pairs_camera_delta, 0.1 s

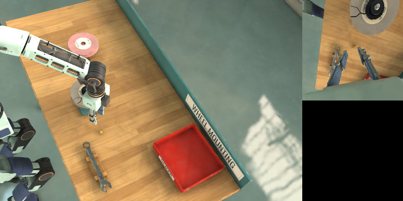R -220 62 1347, -12 54 84, 45 -72 52, 40. Camera 1324, 13 -54 -83

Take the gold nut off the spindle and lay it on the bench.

position x=-1 y=+3 z=+5 rotation rx=-1.4 ry=+6.1 rz=+9.5 grip=-3
